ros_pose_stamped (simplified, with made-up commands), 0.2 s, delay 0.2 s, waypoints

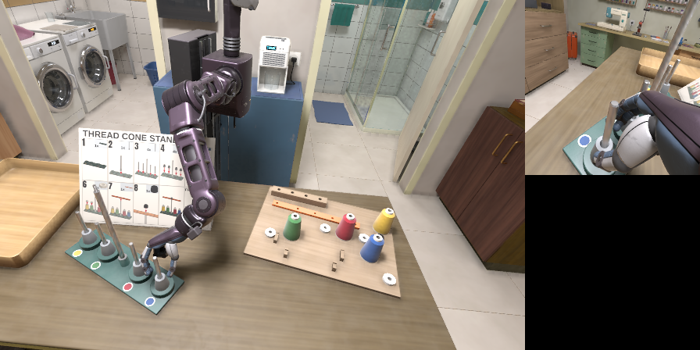R 161 -715 926, 7 -50 -87, -98 -18 2, 37, tips 13 15 105, 20 64 105, 5 64 106, -9 34 56, -18 33 50. Base. Camera 457 -1013 1516, -18 77 -61, 96 28 7
pose: {position: {x: 0.1606, y: -0.7150, z: 0.9262}, orientation: {x: 0.744, y: -0.615, z: 0.193, w: 0.174}}
gripper: {position: 0.0365}
thumb: {thumb_x: 0.0127, thumb_y: 0.0149, thumb_z: 0.1049}
index: {index_x: 0.0200, index_y: 0.0641, index_z: 0.1055}
middle: {middle_x: 0.0048, middle_y: 0.0639, middle_z: 0.1057}
ring: {ring_x: -0.0085, ring_y: 0.0336, ring_z: 0.0557}
little: {little_x: -0.0181, little_y: 0.0328, little_z: 0.0501}
base: {forward: 0.0000, left: 0.0000, turn_left: 0.000}

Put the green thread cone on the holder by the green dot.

pose: {position: {x: 0.1624, y: -0.7040, z: 0.9315}, orientation: {x: 0.744, y: -0.617, z: 0.190, w: 0.175}}
gripper: {position: 0.0518}
thumb: {thumb_x: 0.0127, thumb_y: 0.0069, thumb_z: 0.1049}
index: {index_x: 0.0200, index_y: 0.0720, index_z: 0.1055}
middle: {middle_x: 0.0058, middle_y: 0.0718, middle_z: 0.1057}
ring: {ring_x: -0.0086, ring_y: 0.0338, ring_z: 0.0551}
little: {little_x: -0.0179, little_y: 0.0327, little_z: 0.0502}
base: {forward: 0.0003, left: 0.0002, turn_left: 0.000}
